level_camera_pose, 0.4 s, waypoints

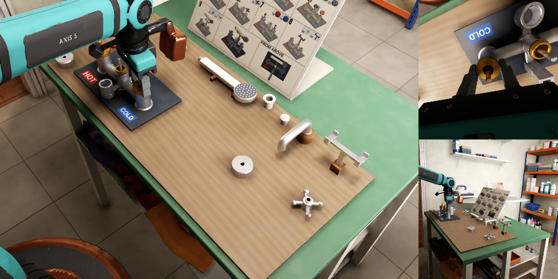R -162 706 741, 0 100 0, -55 0 83, 41. Camera 790, 1 78 63, 100 -1 0
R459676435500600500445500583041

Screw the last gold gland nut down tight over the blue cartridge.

R459676435500600500498500600031
